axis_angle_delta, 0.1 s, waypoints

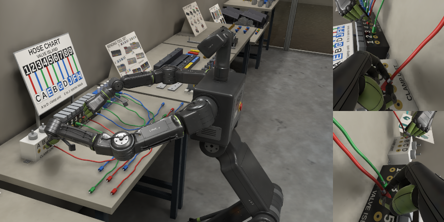R 669 43 920, 61 3 -79, 0 100 4, 1, tips 16 37 124, 16 60 125, 6 45 63, -10 43 56, -22 42 51. L 676 335 913, 63 1 -78, -2 100 0, 3, tips 18 -33 107, 18 -58 108, 6 -46 62, -10 -43 56, -22 -41 50. Base. Camera -299 1544 1804, 31 -85 -43, -93 -36 5

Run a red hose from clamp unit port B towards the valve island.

right position: 0.1 -0.1 -1.8; rotation: -0.02 1.00 0.00 3.1; gripper: 0.0; thumb: 0.2 1.8 -0.7; index: 0.3 -1.7 -0.7; middle: 0.0 -0.1 0.2; ring: -0.1 0.0 0.0; little: 0.1 -0.1 0.1
left position: 0.4 -0.1 -2.7; rotation: -0.03 0.97 0.23 2.1; gripper: 0.0; thumb: 0.0 -0.7 -0.3; index: 0.1 0.6 -0.2; middle: 0.0 0.0 0.0; ring: 0.0 0.0 0.0; little: 0.1 0.1 0.1
base: 0.0 0.0 0.0
